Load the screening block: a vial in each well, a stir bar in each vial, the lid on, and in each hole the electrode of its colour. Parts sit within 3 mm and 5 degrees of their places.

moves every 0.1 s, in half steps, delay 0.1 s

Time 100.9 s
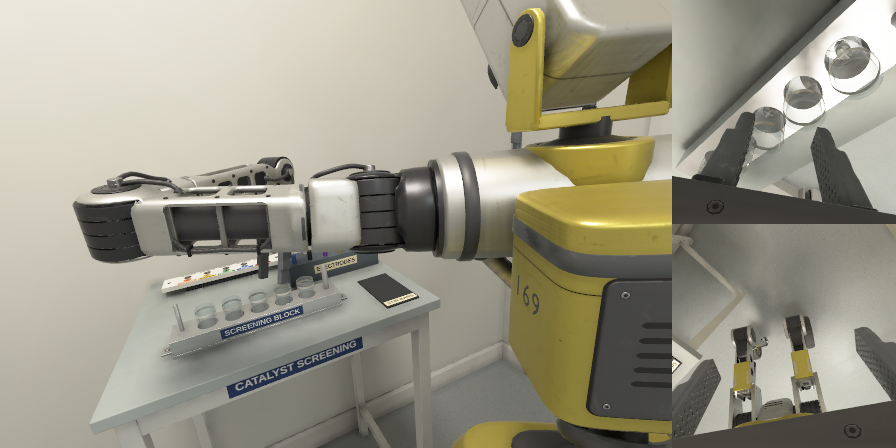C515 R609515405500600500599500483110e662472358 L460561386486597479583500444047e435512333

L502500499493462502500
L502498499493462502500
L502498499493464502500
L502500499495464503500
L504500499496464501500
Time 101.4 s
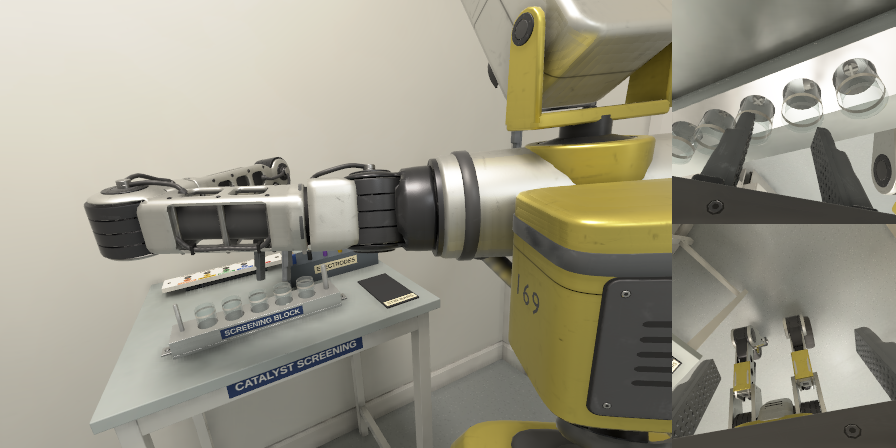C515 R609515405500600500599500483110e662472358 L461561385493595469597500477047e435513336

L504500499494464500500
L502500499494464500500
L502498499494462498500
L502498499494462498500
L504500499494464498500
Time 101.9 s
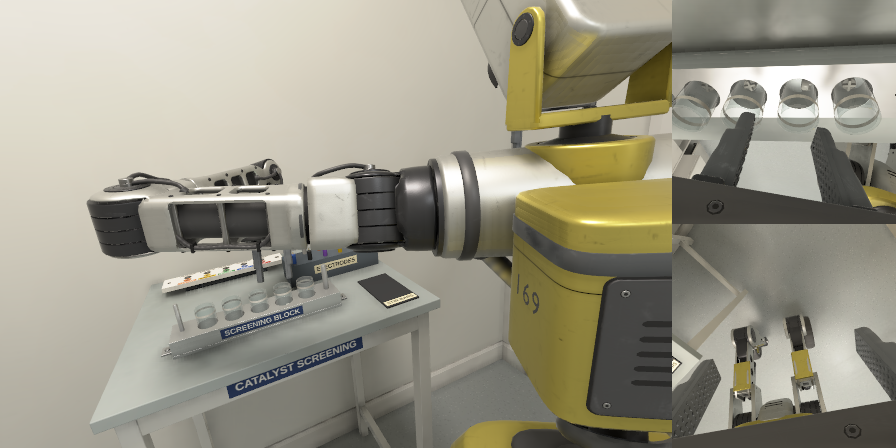C515 R609515405500600500599500483110e662472358 L462561385505593464599500513047e435513337

L504500501494464498500e499506496
L504500501494464498500
L504500501495464497500
L502500499493464496500
L502500499495462497500
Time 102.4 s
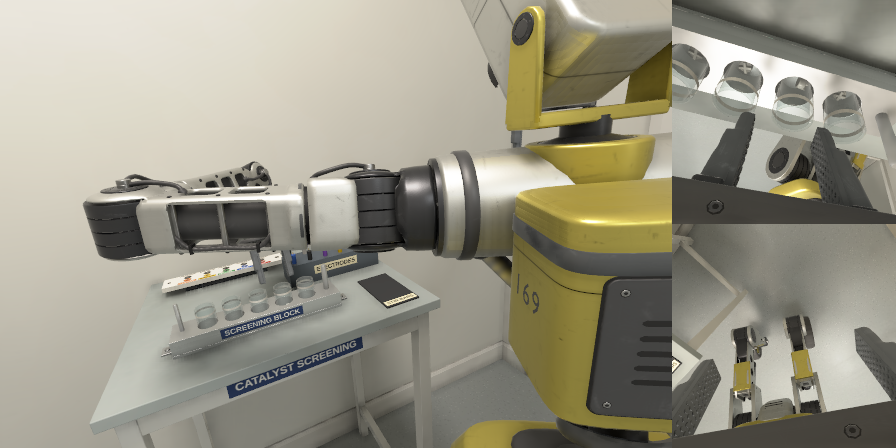C515 R609515405500600500599500483110e662472358 L463561385520591463588500547047e435513335

L504500499495462497500
L504500499495464497500
L504500501497464495500
L504500501497464495500
L502502501495464495500
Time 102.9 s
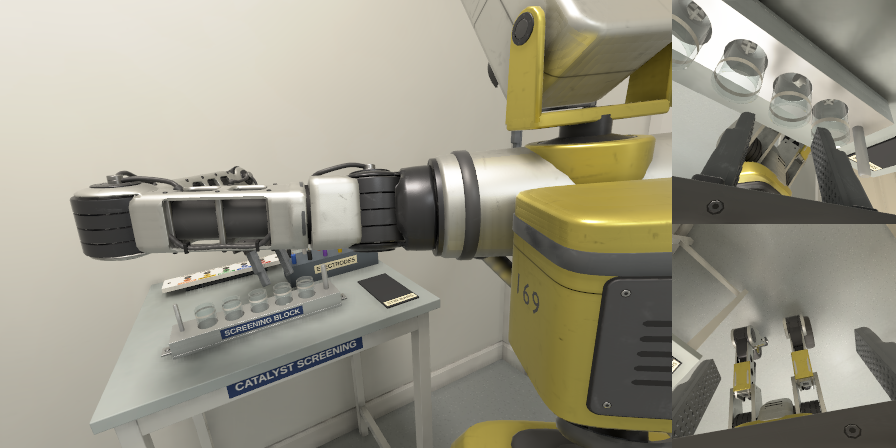C515 R609515405500600500599500483110e662472358 L464561385536588468566500575047e435511331

L502502501495464495500
L502500501497462495500
L504500501499462496500e506498471
L504502501500464494500
L502502501498464493500
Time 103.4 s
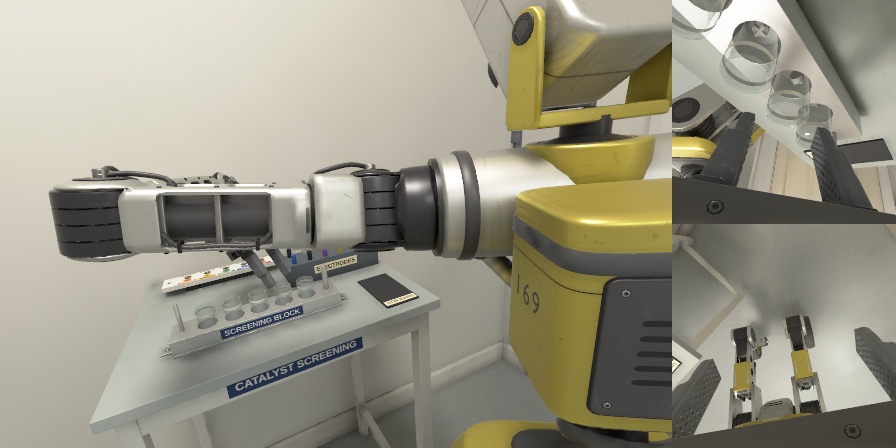C515 R609515405500600500599500483110e662472358 L465561385549585481535500594047e437509323

L502502501498464493500
L501502502500464494500
L501502502500464494500
L502502501500462494500e513502460
L502502501502462494500
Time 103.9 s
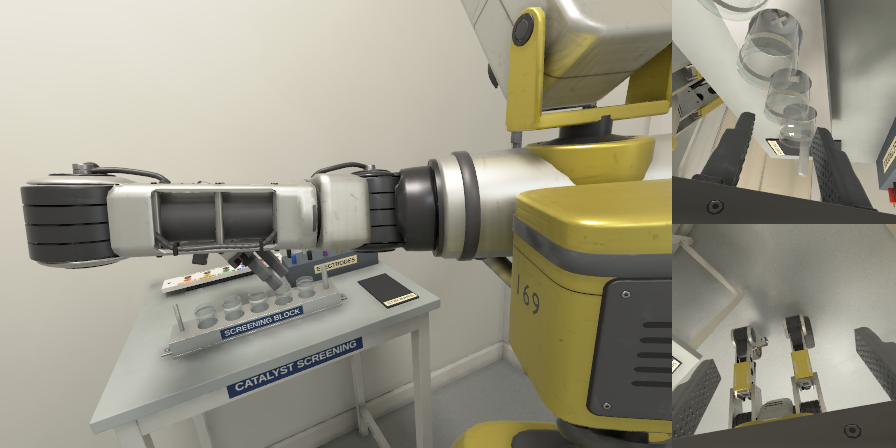C515 R609515405500600500599500483110e662472358 L465562385558581499501500600047e439507315

L501502502502464494500
L499502502502464494500
L499502502502464494500
L499502502502464494500
L499502502503464495500
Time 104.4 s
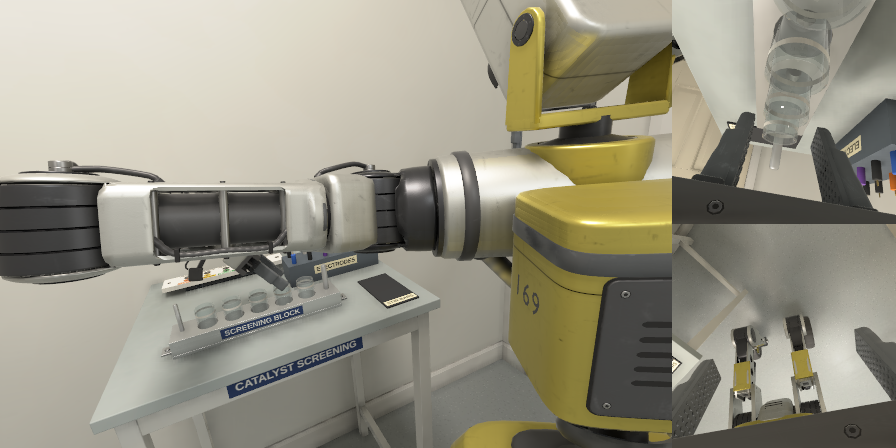C515 R609515405500600500599500483110e662472358 L466563386559578522465500594047e444506304

L499502502503466495500e523500463
L500500500503478497500
L500500500
hold
hold
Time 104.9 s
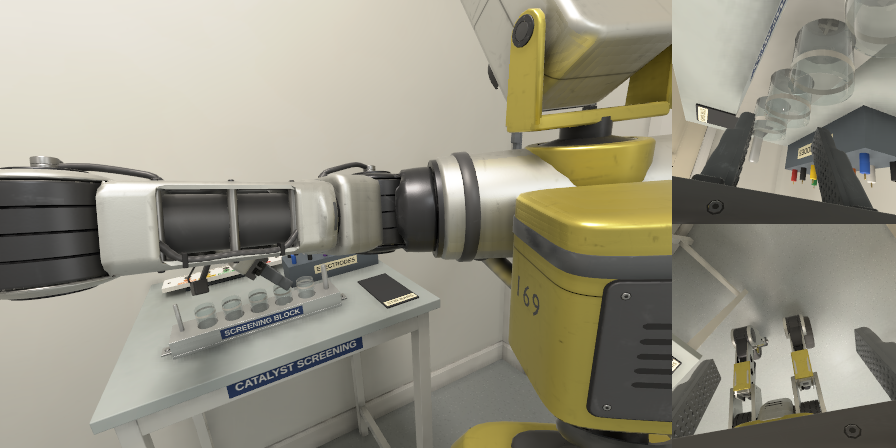C515 R609515405500600500599500483110e662473357 L466563386555575537444500583047e448505296

L500514500500494500500
L500526500501488498500
L500530500
L499526502
L499516502
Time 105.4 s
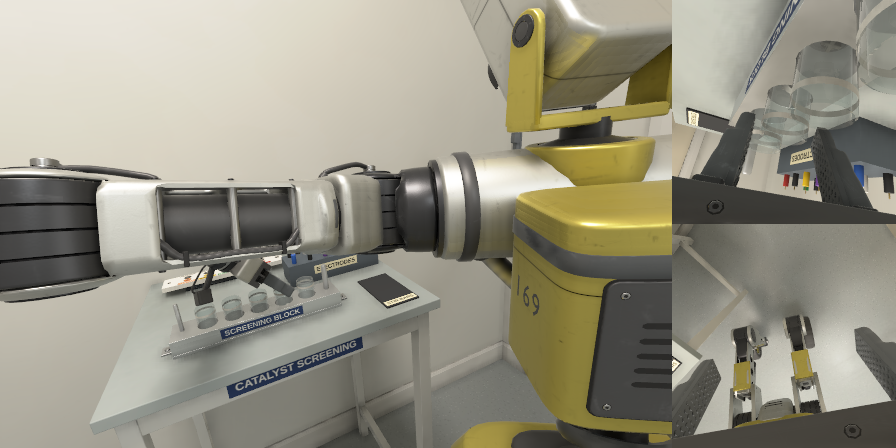C515 R609515405500600500599500483110e662473357 L466567386553574540440500580047e448506296

hold
hold
hold
L501500498500500500480
hold
L500500500
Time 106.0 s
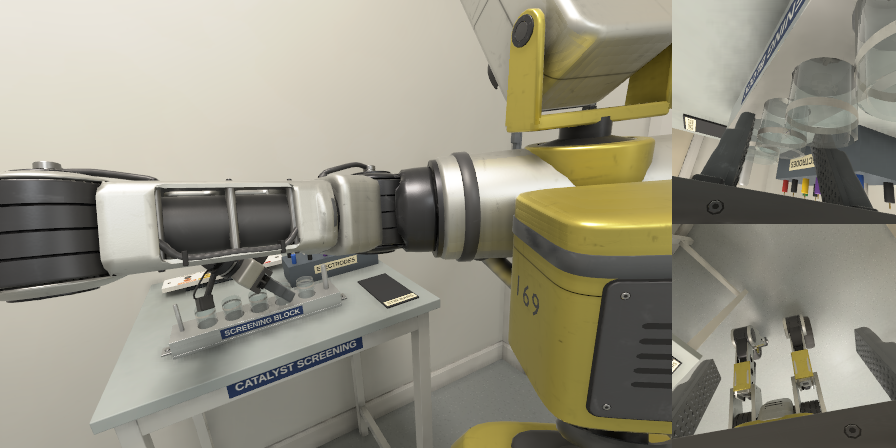C515 R609515405500600500599500483110e662473357 L466569386553574540440500580047e448506297

hold
L500488500
L500466500e506496491
L498438499497500505500e510480492
L494414498488502515500e509456505
